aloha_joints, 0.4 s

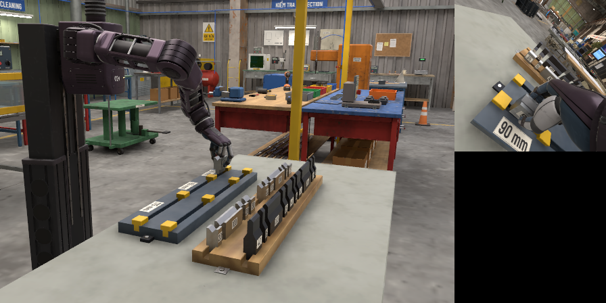R joints 86 19 -126 109 38 -76 127, 465 -39 63, -1 -1 -100, 96 -27 -1, 21, tips 14 23 104, 20 56 105, 5 56 106, -9 36 47, -18 35 42. Torso joints 776. Base. Camera 626 -1378 404, -10 97 -22, 99 11 2
[1.509, 0.328, -2.190, 1.910, 0.669, -1.330, 2.208, 0.26, 0.014, 0.023, 0.104, 0.020, 0.056, 0.105, 0.005, 0.056, 0.106, -0.009, 0.036, 0.047, -0.018, 0.035, 0.042, 0.776, 0.000, 0.000, 0.000]

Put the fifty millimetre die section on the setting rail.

[1.489, 0.318, -2.192, 1.884, 0.652, -1.313, 2.200, 0.07, 0.015, 0.044, 0.097, 0.019, 0.046, 0.102, 0.005, 0.045, 0.101, -0.009, 0.036, 0.046, -0.018, 0.035, 0.042, 0.776, 0.000, 0.000, 0.001]
